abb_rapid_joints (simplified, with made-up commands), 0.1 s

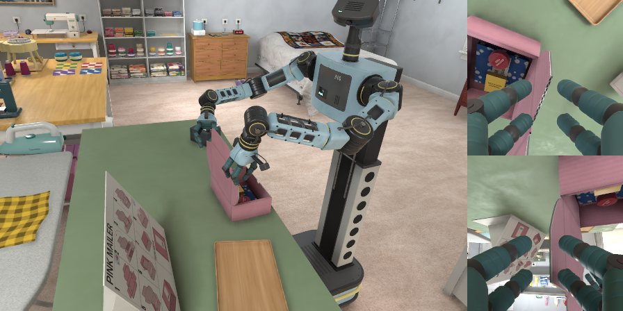R joints 48 36 -46 75 99 -55 -144, 618 -107 1036, 32 78 -54, -92 40 2, 23, tips 18 -19 131, 19 20 131, -19 20 131, -19 -20 131. L joints 75 31 -56 56 78 -92 -140, 628 227 1082, 9 -29 -95, 94 35 -2, 22, tips 19 19 131, 19 -20 131, -19 -20 131, -19 20 131. Torso joints 799. Base. Camera 1009 1032 1655, -36 -79 -49, -92 39 4
T_ROB_R: MoveAbsJ [48.0,36.3,-45.9,75.3,98.6,-55.4,-144.4], v10, fine, tool0;
T_ROB_R: g_MoveTo 23.3;
T_ROB_R: Set_thumb [18.4,-19.4,131.0];
T_ROB_R: Set_index [18.6,20.1,131.0];
T_ROB_R: Set_middle [-18.6,20.1,131.0];
T_ROB_R: Set_ring [-18.6,-20.4,131.1];
T_ROB_L: MoveAbsJ [74.6,31.3,-56.0,56.1,78.3,-92.4,-139.6], v10, fine, tool0;
T_ROB_L: g_MoveTo 22.2;
T_ROB_L: Set_thumb [19.0,18.5,131.3];
T_ROB_L: Set_index [18.6,-19.8,131.0];
T_ROB_L: Set_middle [-18.6,-20.4,131.0];
T_ROB_L: Set_ring [-18.6,19.8,131.3];
Set_torso [798.7];
Set_base [0.0,0.0,0.0];

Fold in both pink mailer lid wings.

T_ROB_R: MoveAbsJ [47.6,33.7,-47.4,74.4,96.6,-53.2,-143.8], v150, fine, tool0;
T_ROB_R: g_MoveTo 14.5;
T_ROB_R: Set_thumb [18.4,-14.5,131.1];
T_ROB_R: Set_index [18.6,15.2,131.0];
T_ROB_R: Set_middle [-18.6,15.2,131.0];
T_ROB_R: Set_ring [-18.6,-15.5,131.1];
T_ROB_L: MoveAbsJ [72.1,30.8,-56.3,56.7,77.6,-89.9,-139.3], v100, fine, tool0;
T_ROB_L: g_MoveTo 12.5;
T_ROB_L: Set_thumb [19.0,12.6,131.3];
T_ROB_L: Set_index [18.6,-14.9,131.0];
T_ROB_L: Set_middle [-18.6,-15.4,131.0];
T_ROB_L: Set_ring [-18.6,14.9,131.2];
